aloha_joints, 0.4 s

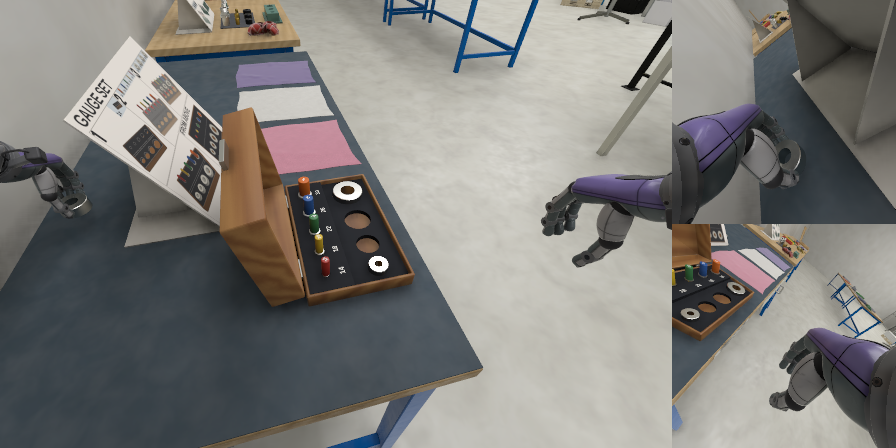R joints 55 87 -28 125 69 -58 32, 456 -324 964, 0 0 -100, 99 17 0, 41, tips 15 19 125, 21 75 125, 4 74 126, -12 75 122. L joints 108 60 -92 53 83 -42 16, 631 528 884, 0 0 -100, -95 -30 0, 46, tips 15 -17 124, 21 -77 125, 3 -77 125, -12 -70 122. Torso joints 406. Base. Head 0 46. Camera 175 0 1288, 70 0 -72, 0 -100 0
[1.887, 1.043, -1.609, 0.927, 1.441, -0.732, 0.278, 0.48, 0.015, -0.017, 0.124, 0.021, -0.077, 0.125, 0.003, -0.077, 0.125, -0.012, -0.070, 0.122, 0.967, 1.525, -0.488, 2.185, 1.204, -1.016, 0.557, 0.42, 0.015, 0.019, 0.125, 0.021, 0.075, 0.125, 0.004, 0.074, 0.126, -0.012, 0.075, 0.122, 0.406, 0.000, 0.000, 0.000, 0.001, 0.799]

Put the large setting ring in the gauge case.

[1.921, 1.068, -1.598, 0.969, 1.422, -0.777, 0.293, 0.32, 0.017, -0.045, 0.117, 0.021, -0.060, 0.121, 0.004, -0.066, 0.122, -0.012, -0.070, 0.122, 0.966, 1.526, -0.488, 2.184, 1.204, -1.015, 0.557, 0.42, 0.015, 0.019, 0.125, 0.021, 0.075, 0.125, 0.004, 0.074, 0.126, -0.012, 0.075, 0.122, 0.407, 0.000, 0.000, 0.000, 0.001, 0.797]
